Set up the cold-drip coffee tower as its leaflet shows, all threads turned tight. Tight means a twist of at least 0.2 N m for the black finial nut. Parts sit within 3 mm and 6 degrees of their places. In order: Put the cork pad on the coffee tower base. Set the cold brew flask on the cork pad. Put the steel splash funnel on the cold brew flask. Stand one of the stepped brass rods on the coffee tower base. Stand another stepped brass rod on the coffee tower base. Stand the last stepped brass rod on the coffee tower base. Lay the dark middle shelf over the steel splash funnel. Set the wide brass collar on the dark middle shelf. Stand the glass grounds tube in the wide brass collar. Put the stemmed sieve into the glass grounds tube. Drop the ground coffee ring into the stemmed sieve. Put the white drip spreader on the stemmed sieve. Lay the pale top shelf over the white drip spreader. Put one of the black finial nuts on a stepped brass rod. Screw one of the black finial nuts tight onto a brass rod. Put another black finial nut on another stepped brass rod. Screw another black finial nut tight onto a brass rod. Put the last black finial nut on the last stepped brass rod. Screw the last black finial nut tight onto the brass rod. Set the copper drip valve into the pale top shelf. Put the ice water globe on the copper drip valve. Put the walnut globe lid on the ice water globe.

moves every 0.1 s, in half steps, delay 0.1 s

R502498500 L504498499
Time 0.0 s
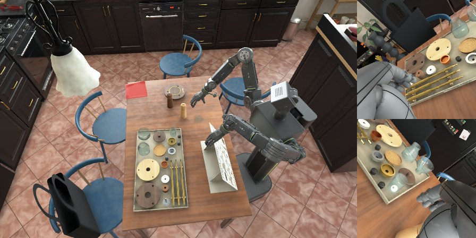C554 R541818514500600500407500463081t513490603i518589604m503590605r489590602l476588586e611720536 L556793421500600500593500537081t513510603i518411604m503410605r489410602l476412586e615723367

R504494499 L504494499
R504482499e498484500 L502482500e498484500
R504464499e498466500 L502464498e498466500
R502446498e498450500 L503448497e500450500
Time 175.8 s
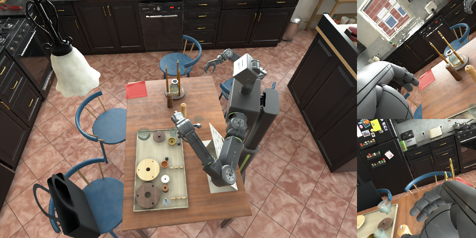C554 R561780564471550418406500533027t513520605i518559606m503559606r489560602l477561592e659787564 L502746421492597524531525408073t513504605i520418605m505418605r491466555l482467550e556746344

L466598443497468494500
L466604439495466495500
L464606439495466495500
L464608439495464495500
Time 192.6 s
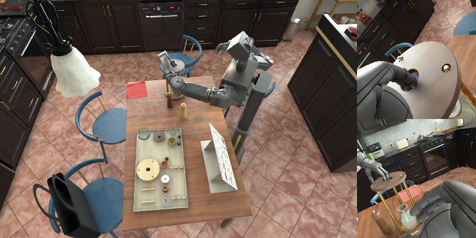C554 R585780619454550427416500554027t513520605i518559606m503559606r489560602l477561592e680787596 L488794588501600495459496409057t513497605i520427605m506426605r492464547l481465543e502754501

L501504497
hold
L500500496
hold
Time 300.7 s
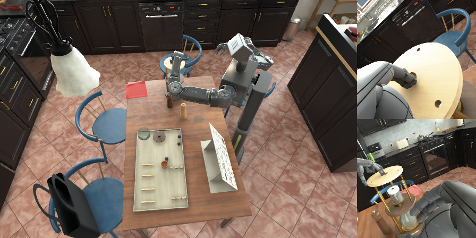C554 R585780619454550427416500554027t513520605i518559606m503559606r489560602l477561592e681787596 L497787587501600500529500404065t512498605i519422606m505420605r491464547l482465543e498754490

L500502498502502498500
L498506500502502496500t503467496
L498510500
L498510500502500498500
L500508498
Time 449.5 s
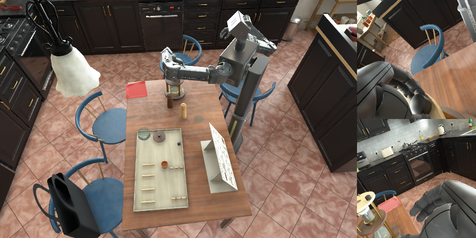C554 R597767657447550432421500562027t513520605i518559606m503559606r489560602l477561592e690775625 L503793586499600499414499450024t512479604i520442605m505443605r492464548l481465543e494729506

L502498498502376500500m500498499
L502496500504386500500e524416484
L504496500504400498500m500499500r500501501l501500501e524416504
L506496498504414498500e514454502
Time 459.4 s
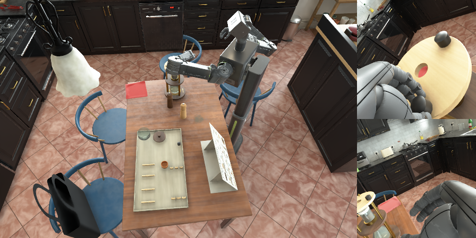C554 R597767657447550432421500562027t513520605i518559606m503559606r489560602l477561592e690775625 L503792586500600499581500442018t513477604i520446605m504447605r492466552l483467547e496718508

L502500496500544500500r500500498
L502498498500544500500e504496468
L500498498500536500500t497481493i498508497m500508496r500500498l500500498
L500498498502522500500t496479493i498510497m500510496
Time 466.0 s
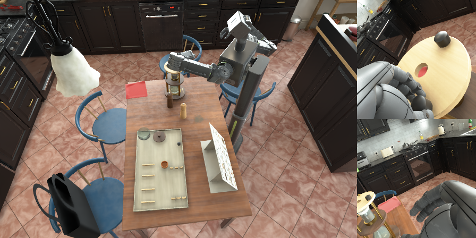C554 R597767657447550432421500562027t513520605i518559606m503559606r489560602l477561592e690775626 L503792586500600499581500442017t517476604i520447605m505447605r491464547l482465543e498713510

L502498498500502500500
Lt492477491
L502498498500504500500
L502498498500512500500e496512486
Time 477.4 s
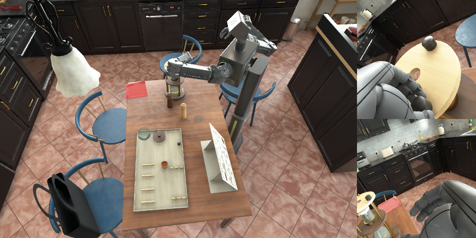C554 R597767657447550432421500562027t513520605i518559606m503559606r489560602l477561592e690775625 L503792586500600500564500423016t518476604i520448605m505448605r492466551l482467546e496718502

Lt494476491r500499498
Lt492475490l500499498
hold
Lt490476490m500508496r500499499
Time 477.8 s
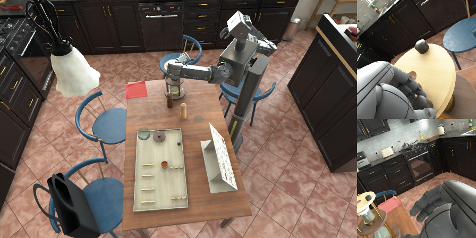C554 R597767657447550432421500562027t513520605i518559606m503559606r489560602l477561592e690775625 L503792586499600500553500415016t520476604i520447606m505449605r492466548l482466544e496718499

hold
Lt488476490l500499500
L504498498
Lt488476490r499499499
hold
L502498498t490477491i497511496m500512495
hold
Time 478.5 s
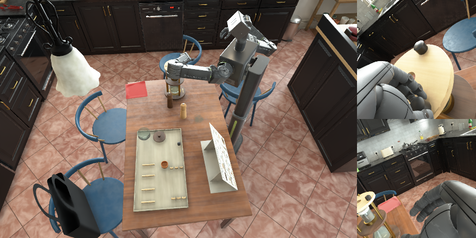C554 R597767657447550432421500562027t513520605i518559606m503559606r489560602l477561592e690775625 L504792586500600500553500415015t516476604i521449605m504446605r491464547l482465543e496718499

hold
L500498498500512500500t490476490m501512494
L500498498500522500500
L500496496500522500500
hold
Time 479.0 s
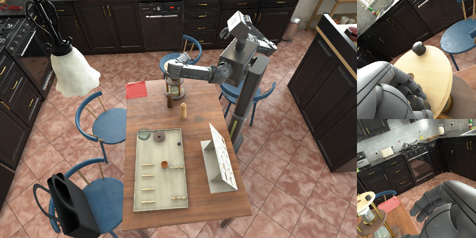C554 R597767657447550432421500562027t513520605i518559606m503559606r489560602l477561592e690775625 L504792586500600500549500413015t516476604i520449605m504447605r491464547l482465543e497718499

Lt492477490i500506498
hold
hold
Lt496488496i499501499m500507497
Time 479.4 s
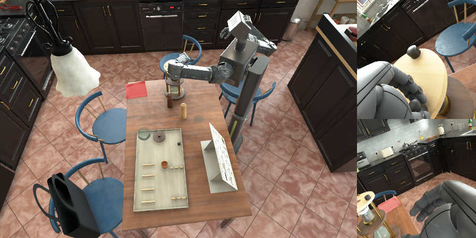C554 R598767657446550432421500562027t513520605i518559606m503559606r489560602l477561592e690774626 L504792586500600500544500410012t512475604i519454604m505446605r491464547l482465543e497718498

Lt501500500i499499500m500501500
L498498498t501501500i500498500m500499500
Lt500501500i500497501m500498500
Lt499501500m500498500
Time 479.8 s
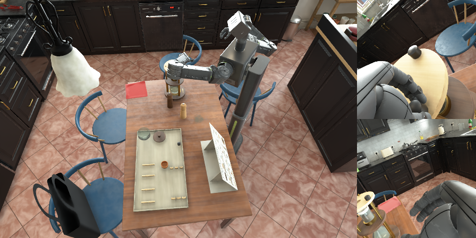C554 R598767657447550432421500562027t513520605i518559606m503559606r489560602l477561592e690774626 L504792586500600500543500410016t513478605i519453604m506445605r491464547l482465543e497718498

Lt498502500i500497501m500497500
Lt498505499i500489500m500495500r500501503l500501502
Lt498505499i500488500m500496500
Li500491500r500501506l501502504
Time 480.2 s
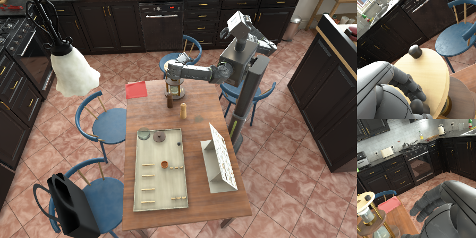C554 R597767657447550432421500562027t513520605i518559606m503559606r489560602l477561592e690774626 L504792586500600500543500410023t513481605i519449605m506442605r491464547l482465543e497718498

Lt500501500r500501504l500500503
Lt501499501i501499501r500500503l501501504
Lr500500502l500501503
hold
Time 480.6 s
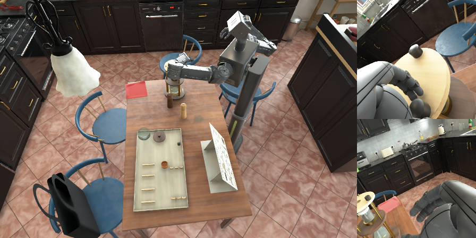C554 R597767657447550432421500562027t513520605i518559606m503559606r489560602l477561592e690775625 L504792586500600500543500410031t512483604i519440605m506439605r491466553l482466548e497718498

Lt500499500r500500502
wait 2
Lr500501501
L500498498500498500500
L500498498500494500500
L500498498500488500500
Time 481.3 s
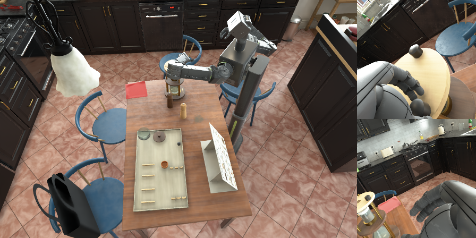C554 R597767657447550432421500562027t513520605i518559606m503559606r489560602l477561592e690775625 L504792586500600500544500410030t513482605i520439606m506439605r491466556l482468550e497718498

L500500496502478500500
L502500496502462500500
L502500498500432500500
L502500498498402500500e493498580
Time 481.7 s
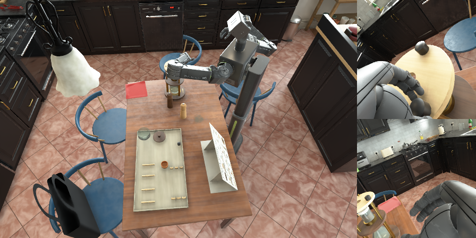C554 R597767657447550432421500562027t513520605i518559606m503559606r489560602l477561592e690775625 L504792586500600500558500419030t513482605i520439606m506439605r491467556l482468550e496719499

L500498500500384500500e507462616
L500498500500384502500e527430634
L500496500500416504500e529436604
hold
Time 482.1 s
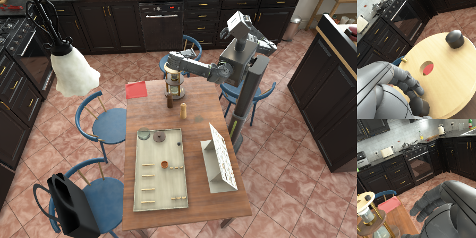C554 R597767657447550432421500562027t513520605i518559606m503559606r489560602l477561592e690774625 L504792586501600500595499470030t513482605i520439606m506439605r491467556l482468550e497714515

hold
hold
hold
hold
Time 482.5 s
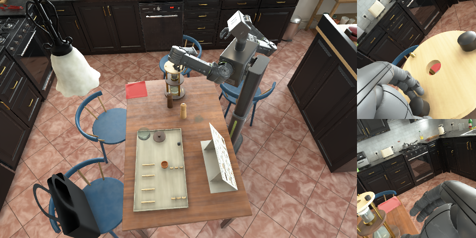C554 R597767657447550432421500562027t513520605i518559606m503559606r489560602l477561592e690774625 L503792586500600500598500482030t513482605i520439606m506439605r491467556l482468550e500710522

hold
L502500500
L500500498
L500500498500498500500
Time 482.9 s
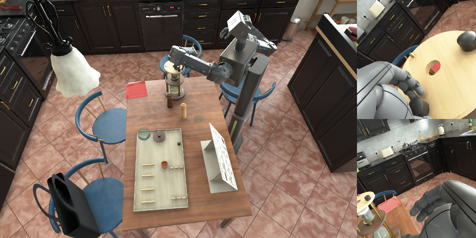C554 R597767657447550432421500562027t513520605i518559606m503559606r489560602l477561592e690774625 L504792587500600500598500482030t513482605i520439606m506439605r491467556l482468550e500710523

hold
hold
hold
L498498492500490500500e508486508
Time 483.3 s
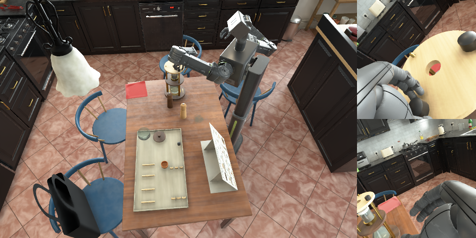C554 R597767657447550432421500562027t513520605i518559606m503559606r489560602l477561592e690774625 L503792587500600500598500483030t513482605i520439606m506439605r491467556l482468550e500710523

L494498488500480500500e514476516
L494498488500482500500e512478516
Le506488508
hold
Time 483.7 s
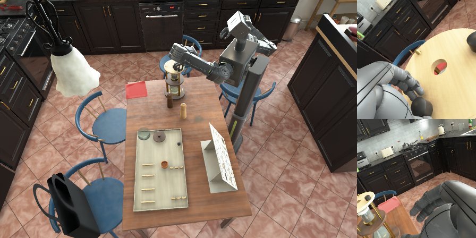C554 R597767657447550432421500562027t513520605i518559606m503559606r489560602l477561592e690775626 L502792585500600500600500491030t513482605i520439606m506439605r491467556l482468550e501707525

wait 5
L500500496
hold
hold
Lt500495500i500506500m500505500
hold
Lt500499500i500506500m500505500
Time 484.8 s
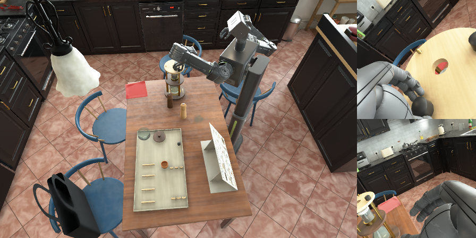C554 R597767657447550432421500562027t513520605i518559606m503559606r489560602l477561592e690774625 L502792585500600499600500492027t513481605i520442606m506441605r491467556l482468550e501707525

Lt500501500i500506500m500505500
Lm500505500
Lt501493499i499503499m500501499r500500499
Lt501483496i499505498m499504498r500500498l501499499
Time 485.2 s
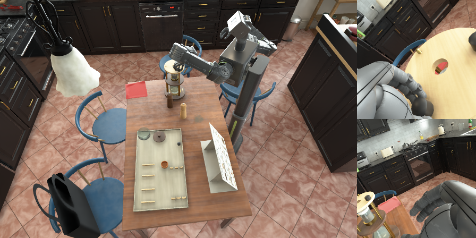C554 R597767657447550432421500562027t513520605i518559606m503559606r489560602l477561592e690774625 L502792585500600499600500492022t512482605i521448606m506447605r491467556l482468550e501707525

Lt502475492i498509496m499507496r500500497l501499498
L502498496500506500500t503475491i498511496m499508496e504492498
L500498496500518500500t503476492i498513495m500510496r500500497l501500498e504488490
L500498496500530500500l500500498
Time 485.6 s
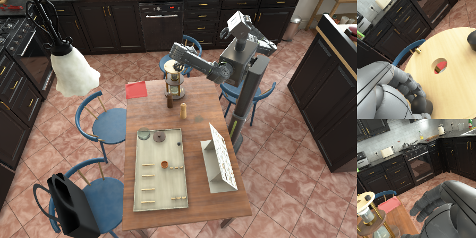C554 R598767657446550432421500562027t513520605i518559606m503559606r489560602l477561592e690775625 L503792585500600499599500490017t512477604i520447605m505448604r491467553l482467548e502706525

L500498496502536500500r500500498
L502498496502538500500m500508496r500500498l500500498e498494470
L502498498500538500500
L502498498500532500500t498476492m500507497r500500498l500499498e494508468
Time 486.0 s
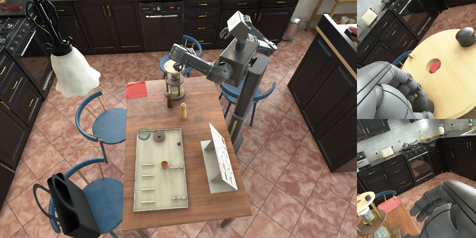C554 R597767657447550432421500562027t513520605i518559606m503559606r489560602l477561592e690775625 L502792585500600500595500469017t516478605i520447605m505449604r492467551l482467546e501705521

L502498498500520500500
L502498498
Lt494477491i498515495r500499499l500499499
hold
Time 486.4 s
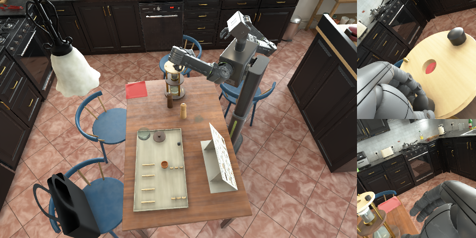C554 R597767657447550432421500562027t513520605i518559606m503559606r489560602l477561592e690775626 L502792585500600499591500459017t518477605i521446606m505450604r492466549l482465544e501706517

hold
Lt496488497i498508498m500503499
Lt500500501i499500500m500501500r500501500
Lt500501500i499499500m500499500
Lt500501500i500498500m500498500
Lt500501500i500498500m500497500
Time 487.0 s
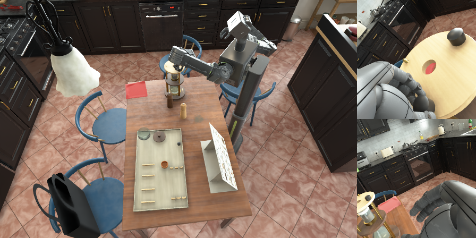C554 R597767657447550432421500562027t513520605i518559606m503559606r489560602l477561592e690775626 L503792585500600500591500459020t518480605i520445606m505449604r492467548l482465543e501706517

Lt500502500i500497500m500497500
Lt498504499i500495499m500492500r500500502l501502502
Lt496502499m500491500r500499504l500501502
Lm500494501l500502505
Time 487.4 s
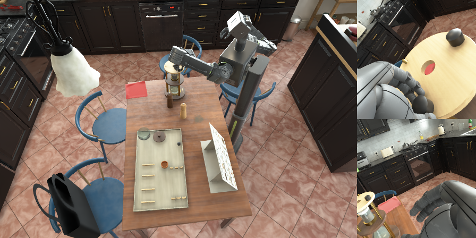C554 R597767657447550432421500562027t513520605i518559606m503559606r489560602l477561592e690775626 L503792585500600500591500458028t517482605i520441605m505443604r492467549l482466544e501706517

Lt497500500r500500503l500501504
Ll500500503
Lm500501500r500500502l501500501
Lt499499500r500500502l501500501
hold
Ll500500501
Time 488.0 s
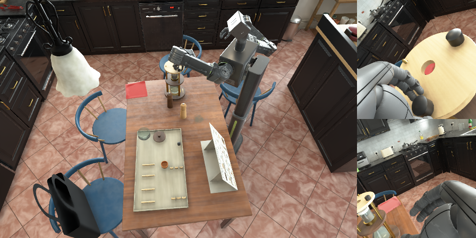C554 R597767657447550432421500562027t513520605i518559606m503559606r489560602l477561592e690775626 L503792585500600500591500458031t513482604i520439605m505439605r492466554l482467549e501706517

Lr500500501
L500488496t500505500i500496500m500495500
L498466496502502500500
L490444484504508498500t500504500m500496500e504486440
L476428462506518494500e497514382
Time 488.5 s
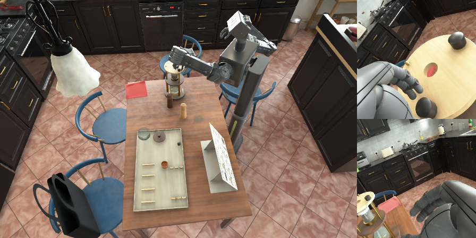C554 R597767657447550432421500562027t513520605i518559606m503559606r489560602l477561592e690775626 L502789585500600500591500458038t513486604i520436605m505435605r492467555l482467550e501705515

L458434440510530492500e497550336
L444452426512538490500e507576322
L436488422514540490500e517594336
L434526424514542490500e525600362
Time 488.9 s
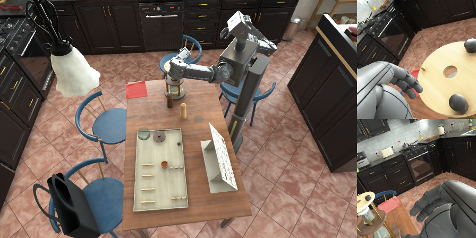C554 R597767657446550432421500562027t513520605i518559606m503559606r489560602l477561592e690775625 L495779576505600505582498442039t513486604i520435605m505435605r492467555l482467550e501711491

L434562428514540490500e529598388
L434586430512536490500e527582422
L436596434512532490500e524570444
L438600434510532490500e516562464
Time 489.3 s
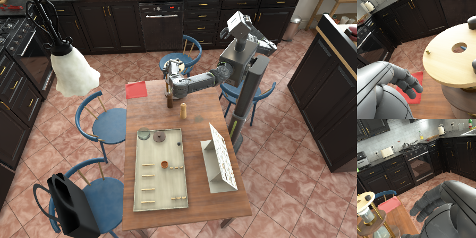C554 R597767657447550432421500562027t513520605i518559606m503559606r489560602l477561592e690775626 L483789564515598510566498425039t513486604i520435605m505435605r492467555l482467550e505727471

L438602432510530492500e510552480
L440602428508530492500
L444600424506528494500
L451596420504526498500
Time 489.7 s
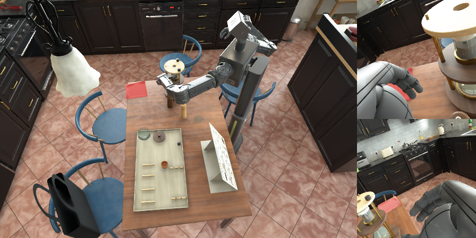C554 R597767657447550432421500562027t513520605i518559606m503559606r489560602l477561592e690774625 L473807553523597512551498414039t513486604i520435605m505435605r492467555l482467550e506737466

L459592414502524500500
L467590408502524502500
L477586400500522502500
L485580396500522502500
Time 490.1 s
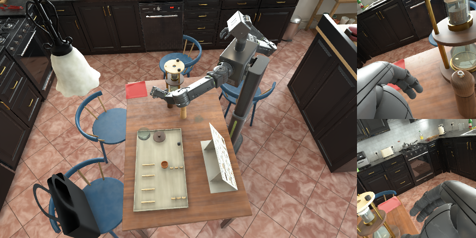C554 R597767657447550432421500562027t513520605i518559606m503559606r489560602l477561592e690774625 L465824538526596510538499407039t513486604i520435605m505435605r492467555l482467550e507745467

L493574390500518502500
L501570386500516502500
L507566382500516502500
L509564382500516500500
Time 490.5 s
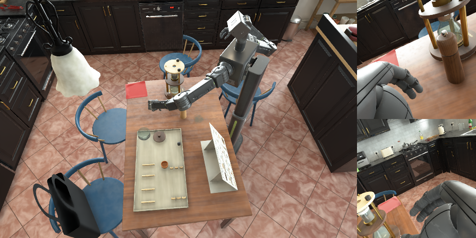C554 R597767657447550432421500562027t513520605i518559606m503559606r489560602l477561592e690774625 L463837518527596507527500404039t513486604i520435605m505435605r492467555l482467550e509751465

L511562382498514502500e516546496
L513560382498512504500e522554494
L515560380496508506500e526558494
L515560378496506510500e526560500
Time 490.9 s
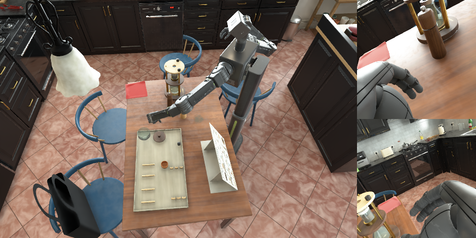C554 R597767657447550432421500562027t513520605i518559606m503559606r489560602l477561592e690774626 L465848498526596505519500402039t513486604i520435605m505435605r492467555l482467550e511759465

L517562380496504512500e526562508
L521562380496504514500e526568518
L539558388496502516500e534556498
L567550400496500516500e556524460
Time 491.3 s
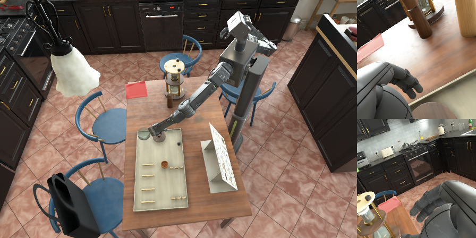C554 R597767657447550432421500562027t513520605i518559606m503559606r489560602l477561592e690775626 L467859477519598503517500401039t513486604i520435605m505435605r492467555l482467550e516770466

L593536417496498518500e577482418
L616520439496496518500e583444397
L622506461496496516500e577424406
L618500477496496514500e570428424
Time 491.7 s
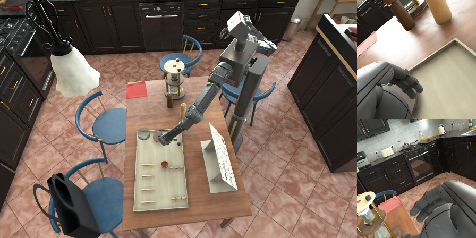C554 R597767657447550432421500562027t513520605i518559606m503559606r489560602l477561592e690774626 L483865463508600502518500402039t513486604i520435605m505435605r492467555l482467550e527770455

L604498487496498510500e566448444
L584498489498498508500e560468460
L560498490500498506500e546480474
L536498492e532492484
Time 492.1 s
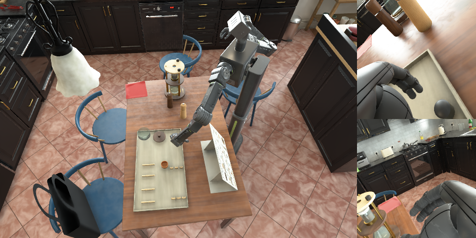C554 R597767657447550432421500562027t513520605i518559606m503559606r489560602l477561592e690774626 L499865460501600500520500402039t513486604i520435605m505435605r492467555l482467550e538760443

hold
L504500500500500500500
hold
hold
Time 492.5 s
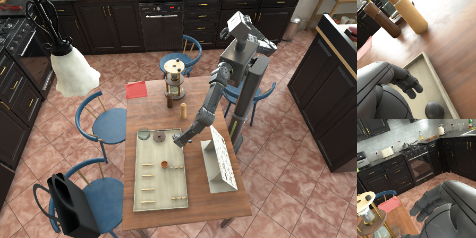C554 R597767657447550432421500562027t513520605i518559606m503559606r489560602l477561592e690775626 L502865459500600500520500402039t513486604i520435605m505435605r492467555l482467550e542759441

L502518500
L502536502e516548510
L500546504e522560516
L500540504e522556516
